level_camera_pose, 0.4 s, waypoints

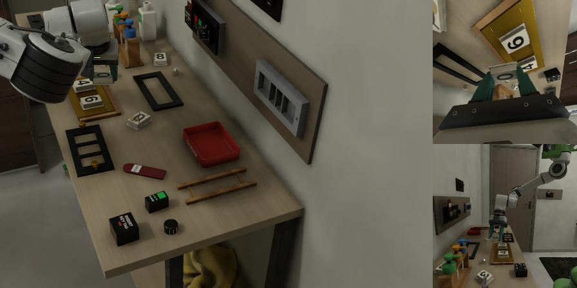R -265 688 1153, -3 91 42, -100 0 -8, 49. Base. Camera 1590, 3 62 79, 100 -5 0
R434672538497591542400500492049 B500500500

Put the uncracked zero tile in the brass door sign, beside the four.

R423677539485591540407500464043
